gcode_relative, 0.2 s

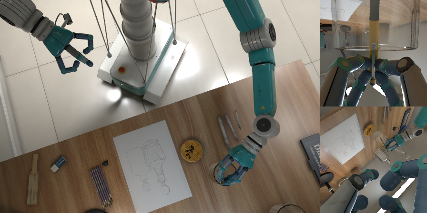R 415 101 317, 7 80 -60, 27 56 78, 5, tips 0 0 123, 19 0 91, 0 19 91, -19 0 91. L 532 602 132, 91 -19 -37, -11 75 -66, 10, tips 0 10 121, 13 0 122, 0 -13 122, -11 0 122. Camera 582 402 1027, -19 -9 -98, -43 90 0

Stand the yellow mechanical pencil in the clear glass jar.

T1 G91 G1 X0.0 Y0.0 Z0.0 A0.0 B0.0 C0.0 S6.0
T2 G91 G1 X-0.4 Y-0.1 Z-4.2 A0.0 B0.0 C0.0 S0.0
